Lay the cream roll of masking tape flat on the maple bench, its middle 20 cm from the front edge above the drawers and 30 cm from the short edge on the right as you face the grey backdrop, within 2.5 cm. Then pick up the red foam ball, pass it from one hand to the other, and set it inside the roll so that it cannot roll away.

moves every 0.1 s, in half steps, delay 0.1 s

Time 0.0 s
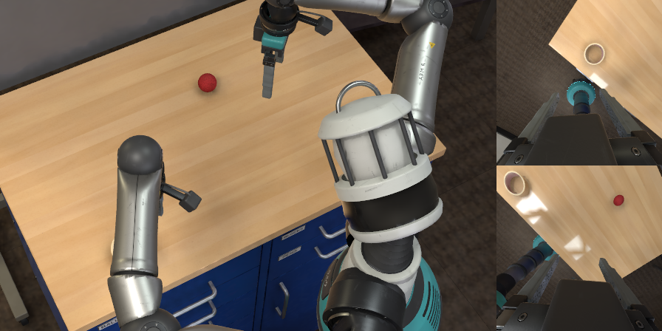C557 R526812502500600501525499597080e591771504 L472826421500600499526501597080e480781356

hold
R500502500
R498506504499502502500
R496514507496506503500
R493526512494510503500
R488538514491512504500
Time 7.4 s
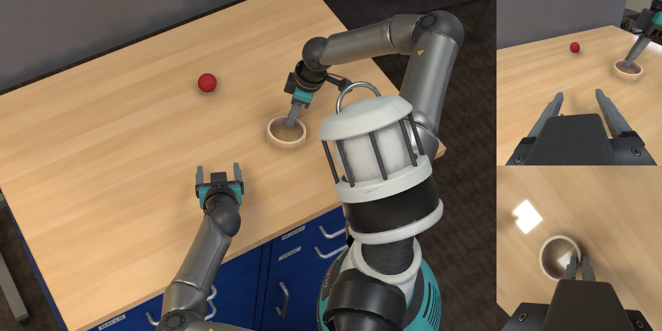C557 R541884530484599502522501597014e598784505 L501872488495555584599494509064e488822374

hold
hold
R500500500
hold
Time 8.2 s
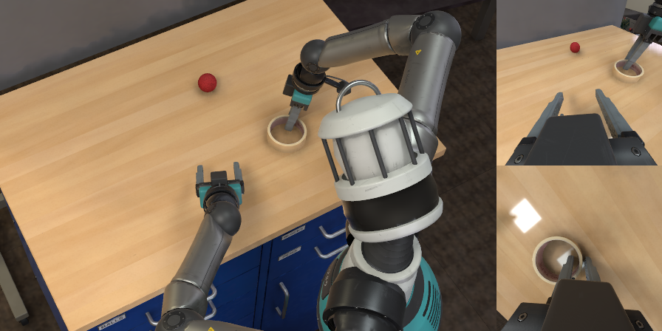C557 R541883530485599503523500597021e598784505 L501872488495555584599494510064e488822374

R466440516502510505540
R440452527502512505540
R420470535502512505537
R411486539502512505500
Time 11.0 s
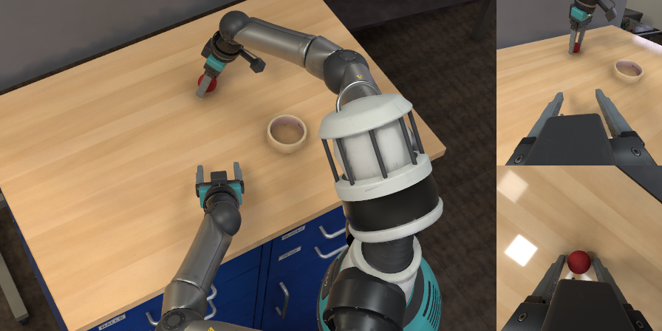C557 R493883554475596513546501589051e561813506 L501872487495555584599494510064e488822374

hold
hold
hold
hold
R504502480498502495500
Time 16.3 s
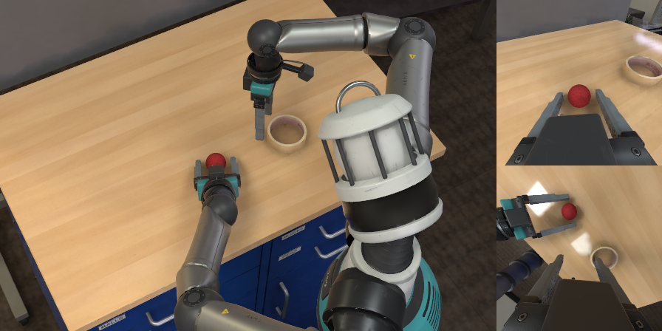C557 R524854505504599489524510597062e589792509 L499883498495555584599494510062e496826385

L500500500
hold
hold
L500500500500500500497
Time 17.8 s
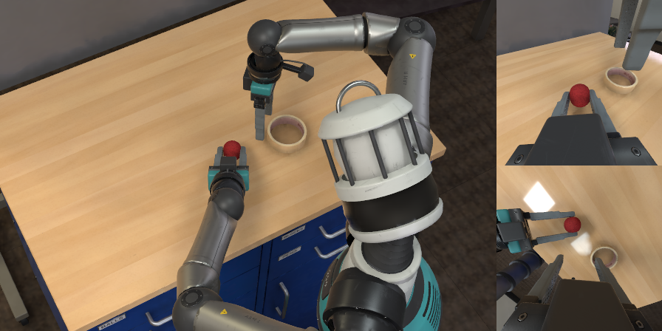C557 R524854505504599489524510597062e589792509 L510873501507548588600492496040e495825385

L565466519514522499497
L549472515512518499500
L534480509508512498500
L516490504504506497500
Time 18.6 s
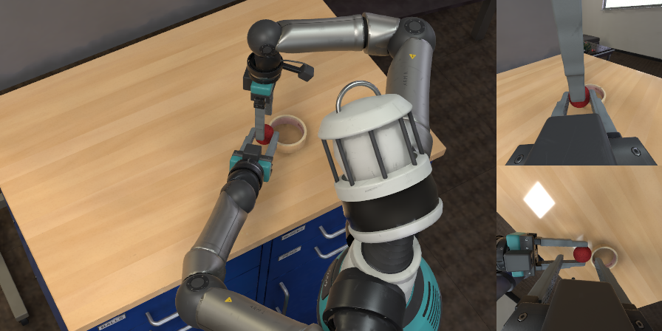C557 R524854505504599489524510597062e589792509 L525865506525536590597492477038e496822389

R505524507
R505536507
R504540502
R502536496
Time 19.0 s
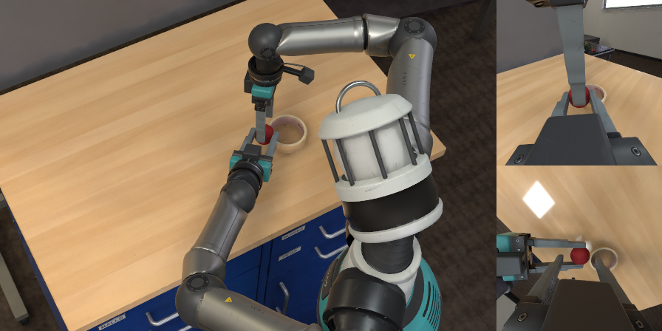C557 R525858506504599489524510597062e589792509 L525865506525536590597492477038e496822389

R502528496
R501516498
hold
hold
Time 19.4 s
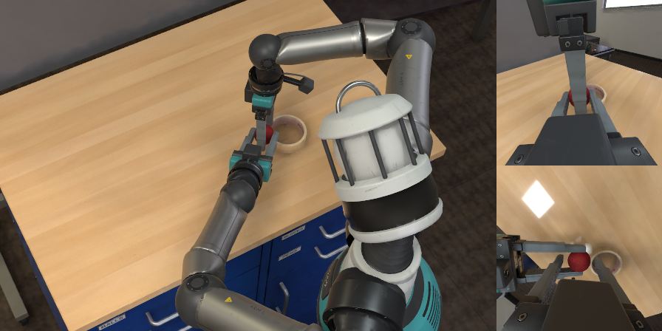C557 R525864505504599489524510597062e589793509 L525865506525536590597492477038e496822389

R500498500500500500476
hold
hold
hold
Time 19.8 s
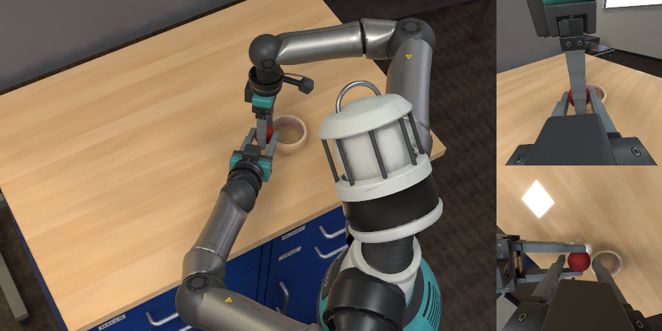C557 R525864505504599489524510597050e589793509 L525865506525536590597492477038e496822389

hold
hold
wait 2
L500500500502500501514
hold
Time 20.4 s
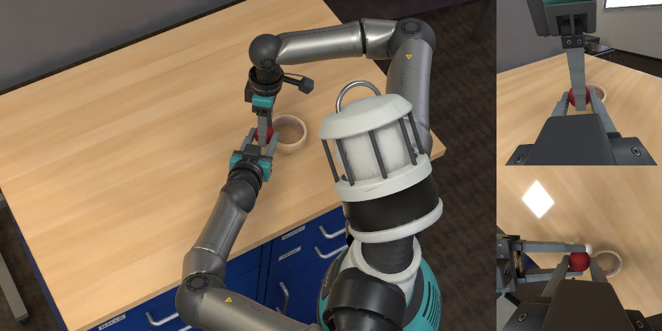C557 R525864505504599489524510597039e589793509 L525865506525536590597492477038e496822389

L500500500500500500500
hold
R502504505 L499496493500500500528
R505508516502500501500 L494490477
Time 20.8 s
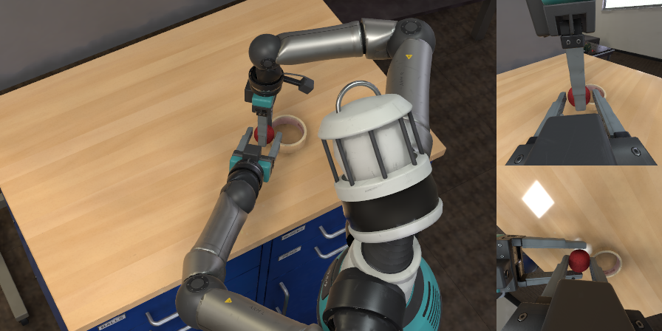C557 R525864506504599489524510597038e589793509 L525865506525536590597492477056e496822389

R518512530504500500500 L486484454
R535514541508502502500 L480476435
R545516547510502503500 L481472433
R550520547510500503500 L488478446
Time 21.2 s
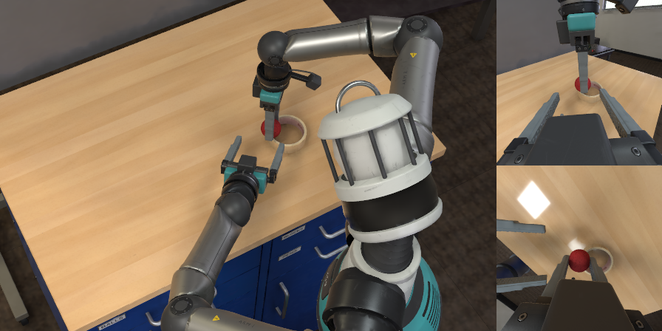C557 R531867513503600493525506597038e592790508 L522861495524536590597493477080e491822380

R543522539508500502500e525484491 L493486467
R531522528506500501500
R514516516
hold
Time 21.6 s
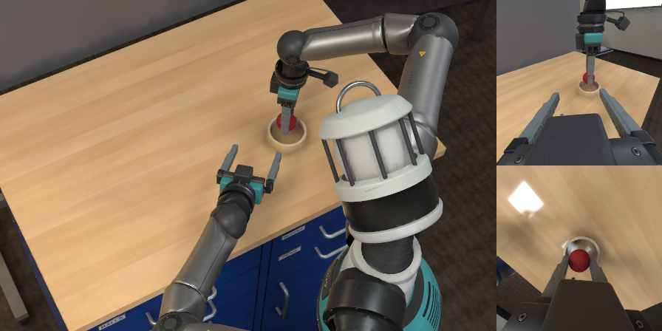C557 R539871520502600498524501597038e597786506 L521858489524536590597492477080e487821372

hold
L500500500
hold
R500500500
R502506501
R503520499
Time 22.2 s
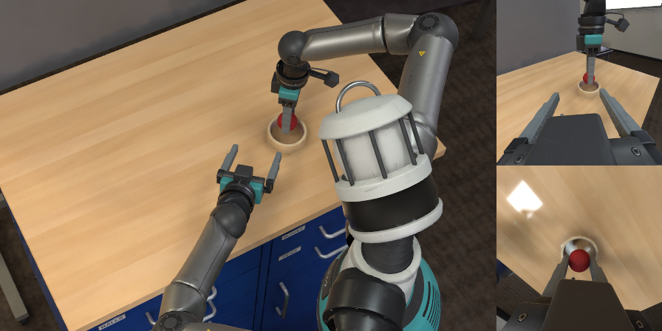C557 R539872520502600498524501597038e597786506 L521858489524536590597492477080e487821372

R503532499
R503534499
R501532498
R500528500
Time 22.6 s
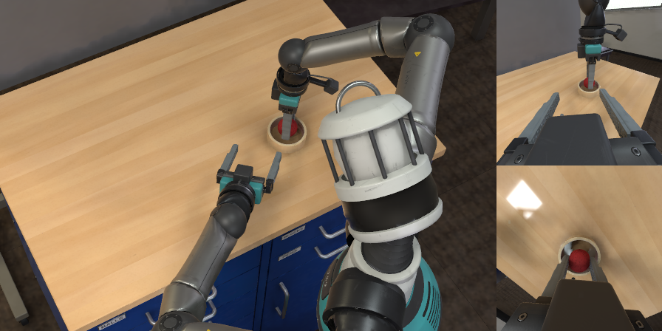C557 R539878520502600498524501597038e596787507 L521858489524536590597492477080e487821372

R500518500
R500508500
hold
hold
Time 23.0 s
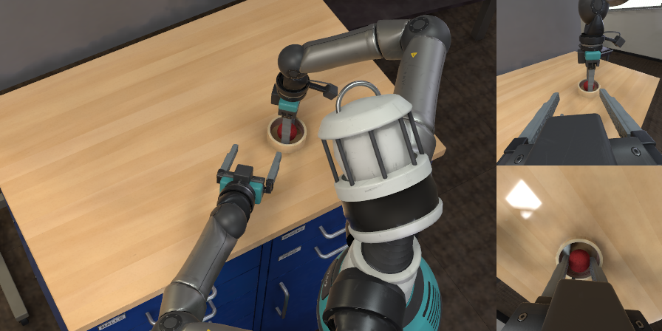C557 R539881520502600499524501597038e595789507 L521858489524536590597492477080e487821372

R500500500500500500508
hold
hold
hold
R500496500
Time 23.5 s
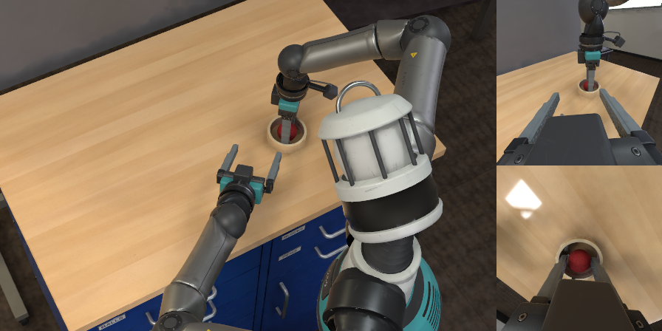C557 R539882520502600499524501597046e595789507 L521858489524536590597492477080e487821372

R500484500
R500466500
R500440500
R501420503
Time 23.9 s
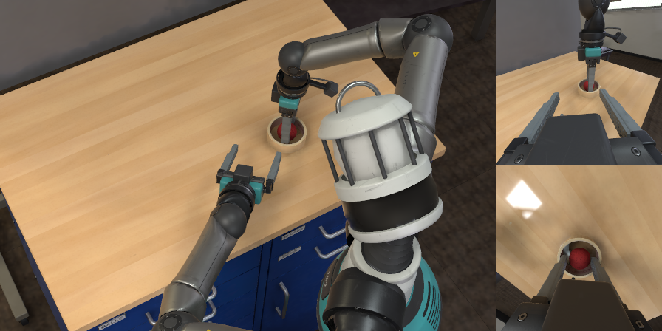C557 R539878520502600499524501597046e596788507 L521858489524536590597492477080e487821372

R499412502
R500414500500500500533
R500430500
R502452501
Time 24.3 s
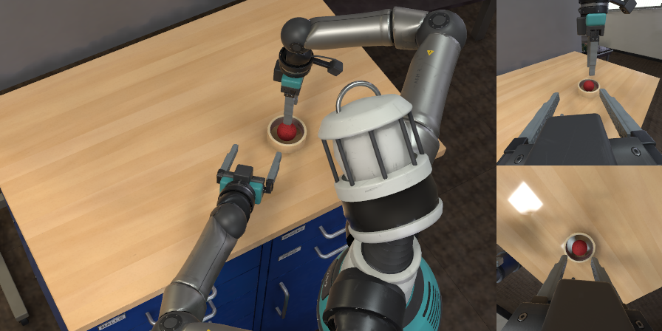C557 R539860520502600499524501597050e600782504 L521858489524536590597492477080e487821372

R499476502
hold
R500500500
hold
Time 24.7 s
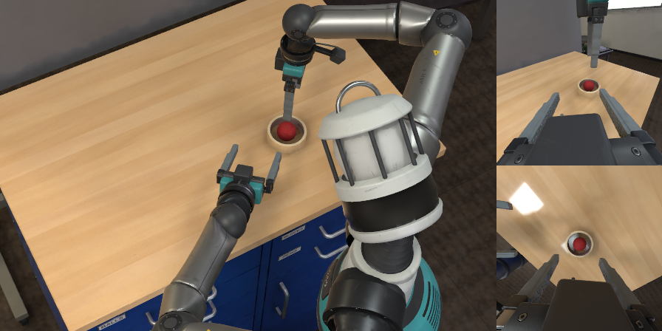C557 R539853520502600499524501597079e602781504 L521858489524536590597492477080e487821372

hold
hold
hold
hold
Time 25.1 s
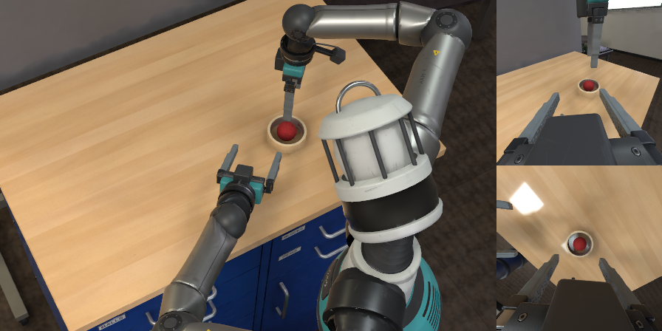C557 R539853520502600499524501597079e602781504 L521858489524536590597492477080e487821372

hold
hold
hold
hold
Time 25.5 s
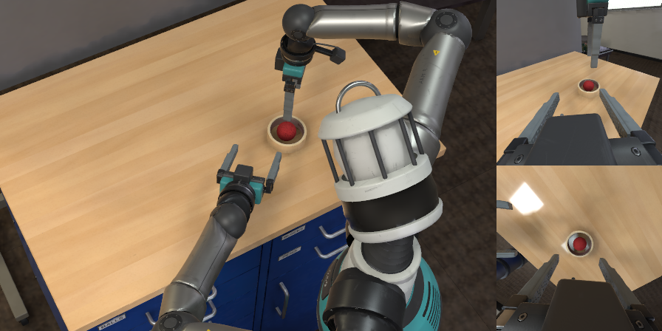C557 R539853520502600499524501597079e602781504 L521858489524536590597492477080e487821372

hold
hold
hold
hold
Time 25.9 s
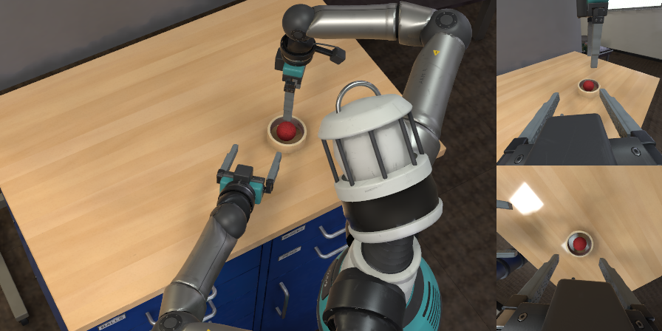C557 R539853520502600499524501597079e602781504 L521858489524536590597492477080e487821372

hold
hold
hold
hold
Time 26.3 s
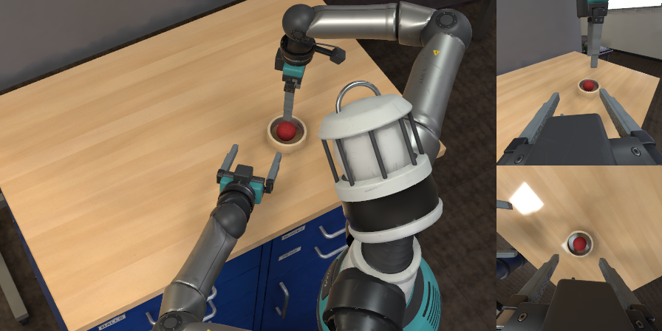C557 R539853520502600499524501597079e602781504 L521858489524536590597492477080e487821372

done
